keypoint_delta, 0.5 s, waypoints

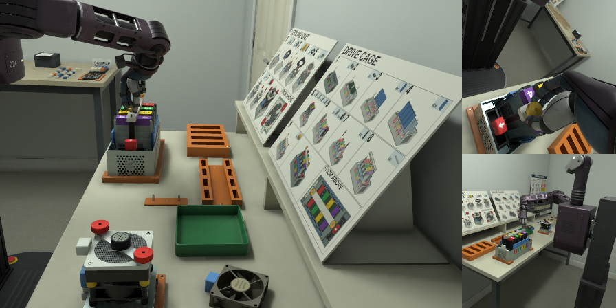R -235 269 960, 0 100 1, -62 0 78, 19, tips 13 22 105, 21 54 106, 6 54 105, -9 36 47, -18 35 43. Base. Camera 458, 2 37 93, 100 -6 0

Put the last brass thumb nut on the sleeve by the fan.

R498505501490499508508499485t501510498i499496499m500496498r500500500l500500500 B500500500
